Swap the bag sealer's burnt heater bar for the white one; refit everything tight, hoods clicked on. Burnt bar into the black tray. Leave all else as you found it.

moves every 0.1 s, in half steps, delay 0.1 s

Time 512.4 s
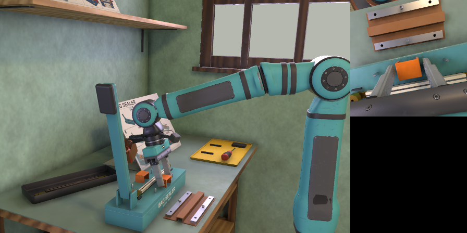C512 R494609501527596490464500407056

R502498499500500500460
R503498500500500500490
R503498500500500500490
R503498500500500500490
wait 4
R500486497500504500500
R497474495500510500500
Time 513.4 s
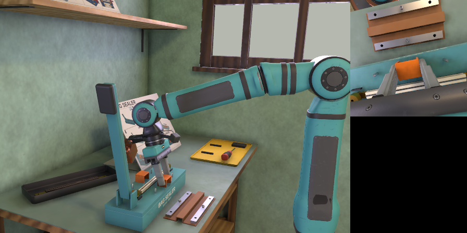C512 R494609501528596490464500407041

R487458482501532502500
R477450467500558500500
R462452449500590500500
R450462435498612501500
R441480426498626501500
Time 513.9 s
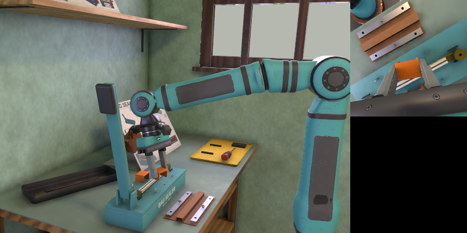C512 R489600494521596481431501428041

R439492423498630501500
R440504425498626501500
R444510430500618503500
R455512443500594503500
R470510460498568501500
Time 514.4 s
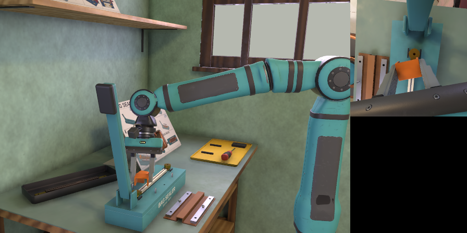C512 R475600478496596472401500514041

R485506479498536501500
hold
hold
hold
R503510500
R503522500
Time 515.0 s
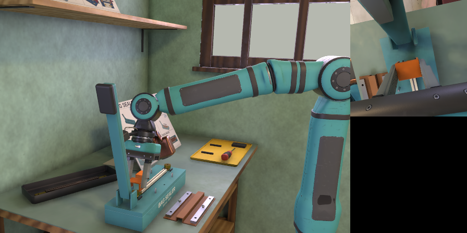C512 R472601475490596473407500536041

R501532502
R501534502
R502532499
R500528497
R502524496
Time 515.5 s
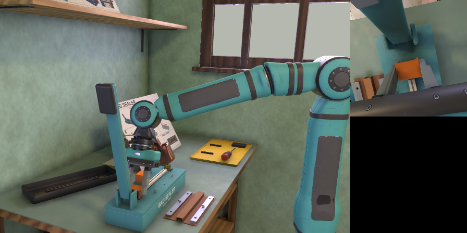C512 R472607475490596473407500536041

R500522497
R500524497
hold
hold
R502516499
R502508499
R503502500
R503494500
hold
R503492500
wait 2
R503492500501500502515
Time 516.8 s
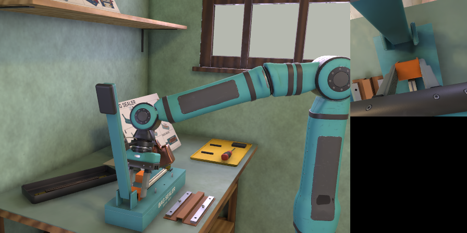C512 R472609474490596473407500536041

hold
hold
hold
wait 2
R503486500
R503472505502494499500
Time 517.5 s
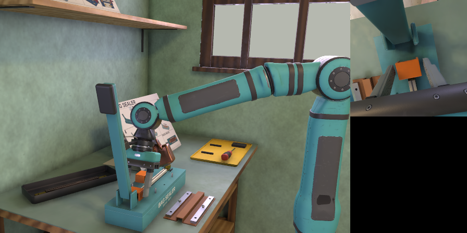C512 R472608475489596473407499536056

R504450517504474499500
R504440534510450498500
R507448559516416499500
R507464580522390500500
R509480594524374503500
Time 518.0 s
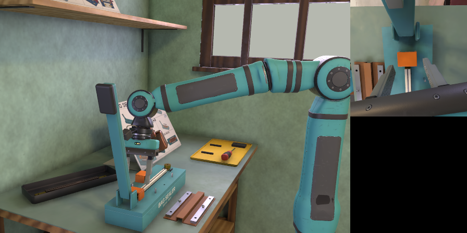C512 R473599480497597477401499510056

R508490599525370507500
R509496601522372511500
R509496596519376516500
R506496579515398514500
R506496557509426513500
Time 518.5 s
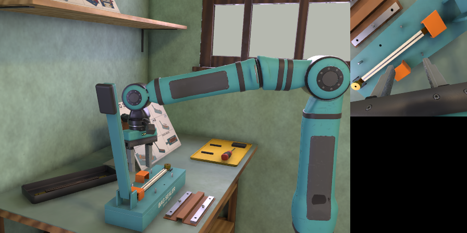C512 R474597500505600495435500424056

R503498532506460508500
hold
R502500503501496502500
hold
R503498500
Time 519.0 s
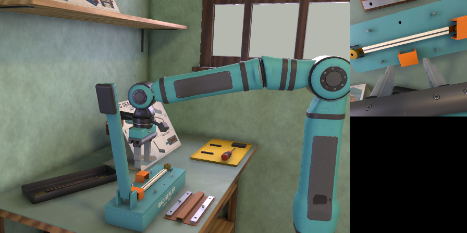C512 R474597508500600500464500407056

R503498500
R504514499
R504532499
R504550499
R503556500
R503548500
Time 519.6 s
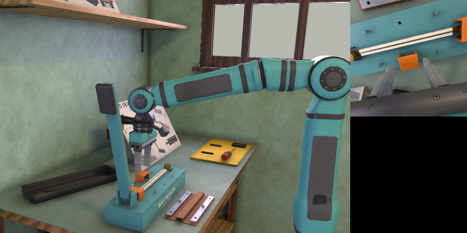C512 R474602508500600500464500407056

R503532500
hold
hold
R502498499
hold
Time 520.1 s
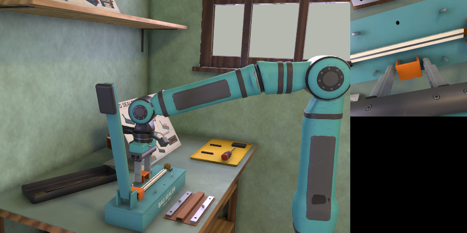C512 R474609508500600500464500407056

hold
R503498500500500500460
R503498500500500500460
R503498500500500500460
R503496500500500500490
R503496500500500500490
R503498500500500500490
R502498499
hold
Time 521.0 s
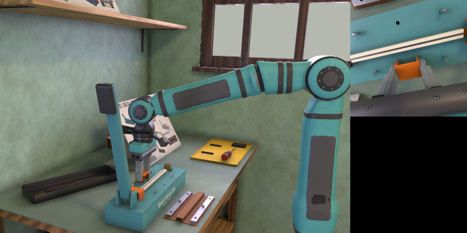C512 R475609508500600500464500407041

hold
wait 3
R504486502500496500500
R507476507500490500500
R518464519500468500500
R528460534500442500500
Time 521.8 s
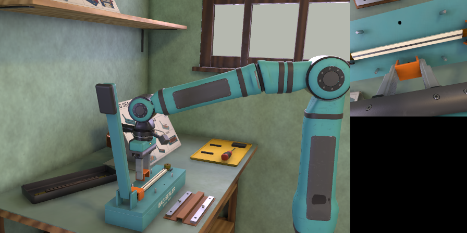C512 R475606509500600500468500405041

R542466549500414500500
R550476560500396500500
R555488564500388500500
R554494567500386500500
R554496567502386499500
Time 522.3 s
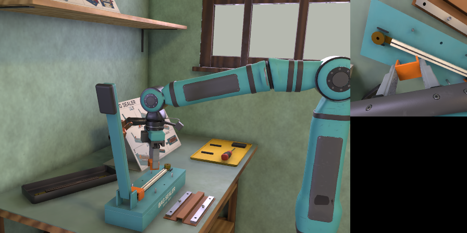C512 R484601520500600500536500407041

R554496567502386499500
R551496559502398499500
R539498546502420499500
R525498529502450499500
R512498514502474499500
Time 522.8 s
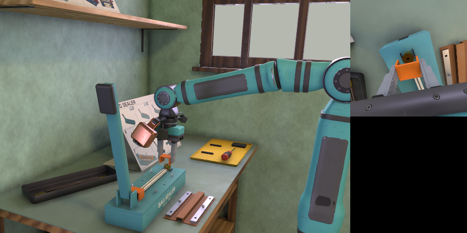C512 R494601533499600500590501457041

hold
hold
hold
R502510499
R502522499
R502532499
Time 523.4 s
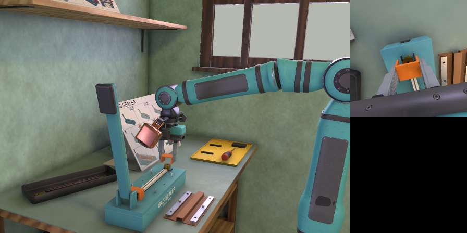C512 R495601534500600501593500464041

R500534500498500501500
R502532499
R502530499
R502524499
R502522499
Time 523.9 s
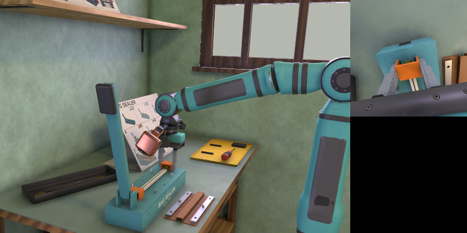C512 R495608534500600500593500464041

R502522499
hold
hold
R502516499
R502508499
R502500499
R503492498
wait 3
R502492499502500499515
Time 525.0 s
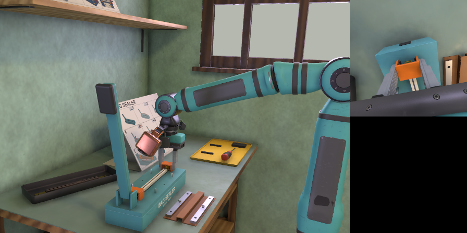C512 R495609534500600500593500464041

hold
R502492499
R502496499500500500500
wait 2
R502486499
R504474495
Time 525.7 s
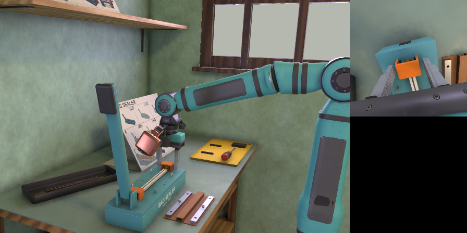C512 R495608534500600500593500464056

R517460479
R532458458
R554466431500502500500
R568482409
R578500395500504500500
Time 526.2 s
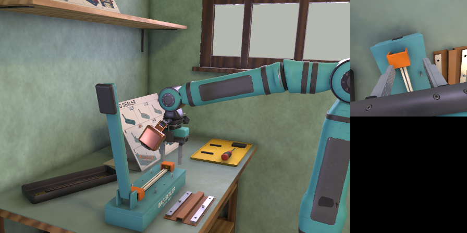C512 R499601528500600501593500463056

R581518392
R575540401498504501500
R564558414
R549558434497504500500
R532546455
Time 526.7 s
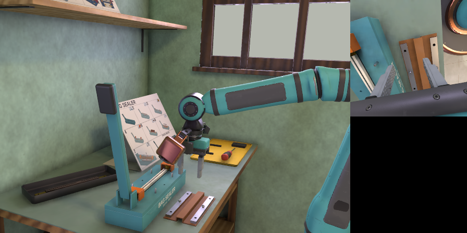C512 R515606506500600501592501461056

R517524476
R509510489
hold
hold
hold
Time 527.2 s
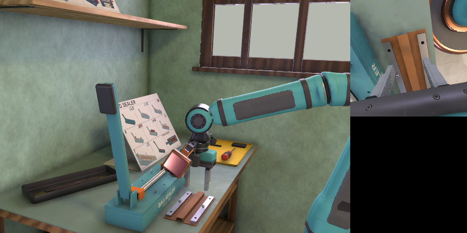C512 R520613500500600500592500460056

R494504485500500500477
R487512468
R478526452
R478538447
R484548460
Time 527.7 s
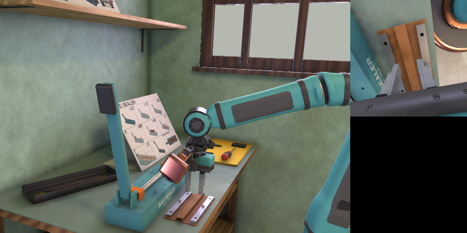C512 R517616495500600500592500460033

R491550477
R498538494
R500524497
hold
R502504499
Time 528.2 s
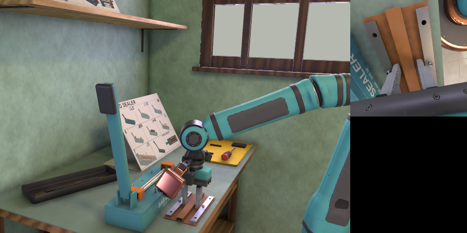C512 R515624491500600500592500460033

hold
hold
hold
R502498499500500500467
hold
hold
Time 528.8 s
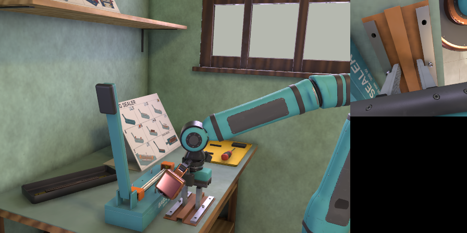C512 R515625491500600500592500460024

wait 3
R502492499
R502484499
R500466500
R498448501
R492422503501498502500
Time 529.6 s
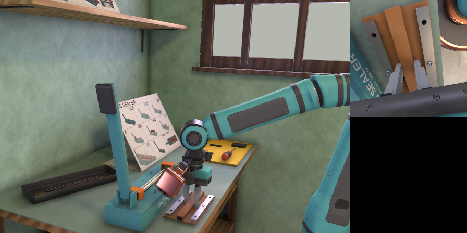C512 R515624491500600500592500460022

R485402506
R468396513500496500500
R450406523
R424436534500496500500
R402466542
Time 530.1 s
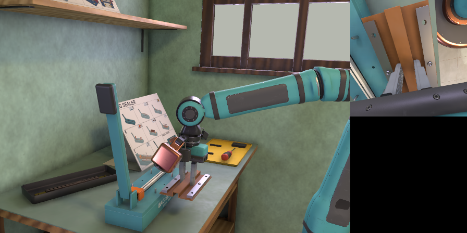C512 R510604493500600500592500462022

R390492548500496500500
R390506548
R413512539
R440510525503498500500
R470506513
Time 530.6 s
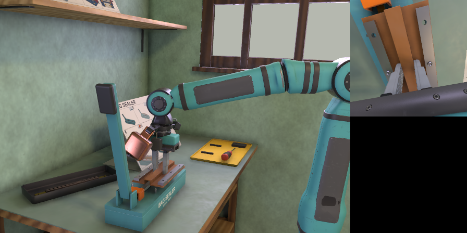C512 R487601503501600499593499464022

hold
hold
hold
R503500500
R503504500
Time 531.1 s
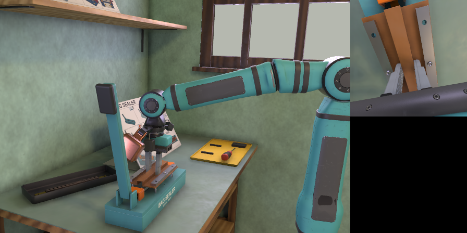C512 R484602504500600501593500464022

R503510500498500501500
R503514500
R503516500
R502516499
R502516499
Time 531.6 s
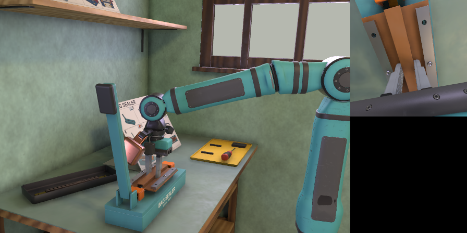C512 R484606505500600500593500464022

R502516499
R503516500
R503512500
hold
hold
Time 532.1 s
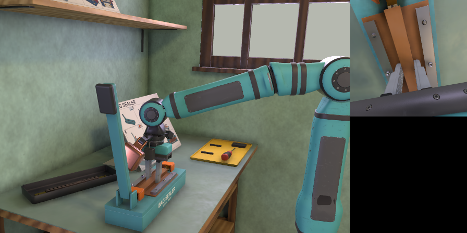C512 R484610505500600500593500464022

R502500499501500502511
hold
hold
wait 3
R503490500
R503480500
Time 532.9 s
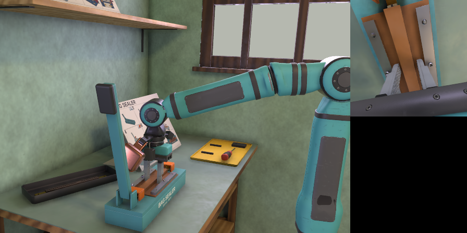C512 R484610504500600500593501464033

R507466507
R514458517
R533460540
R553468565
R571476592500502500500
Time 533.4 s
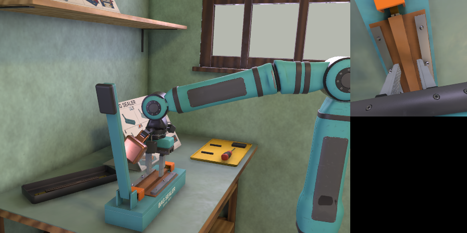C512 R485605506499600500593501464033

R583482605
R586486613
R590488615502502499500
R589492616
R591494617
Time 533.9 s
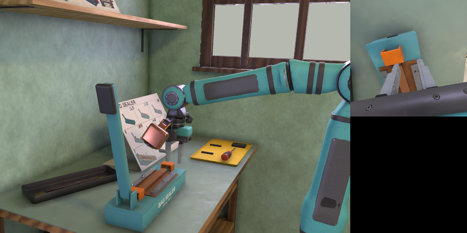C512 R502600529499600499593501463033

R590496615
R591498617502502499500
R590498618
R590500618
R589500616503502498500
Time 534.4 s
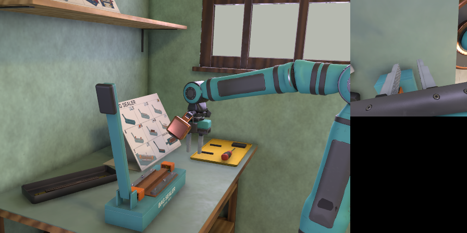C512 R521599555499600499593501462033

R590502615
R590508615
R590514615
R589522616500502497500
R587526615
